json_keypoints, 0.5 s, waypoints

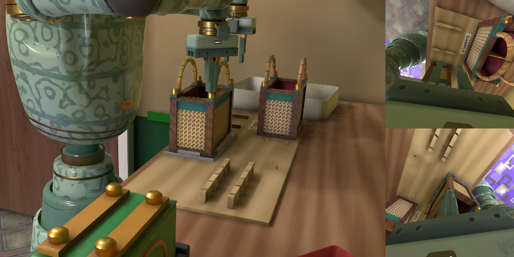R 412 -48 188, 1 -1 -100, -66 -75 0, 0. L 375 242 215, 1 0 -100, 100 6 1, 33. Base. Camera 753 -988 406, -36 88 -31, 92 39 3
{"right": {"points": [410.7, -47.0, 308.2, 419.1, -40.6, 188.3, 405.9, -55.6, 188.2]}, "left": {"points": [374.3, 242.5, 334.9, 401.7, 243.8, 215.0, 348.3, 240.6, 214.7]}, "base": [0.0, 0.0, 0.000]}

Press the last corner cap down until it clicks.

{"right": {"points": [411.5, -47.2, 311.8, 427.0, -32.3, 191.9, 399.2, -63.8, 191.8]}, "left": {"points": [374.9, 240.8, 335.3, 402.1, 243.9, 215.4, 348.7, 240.7, 215.1]}, "base": [0.1, 0.1, 0.000]}
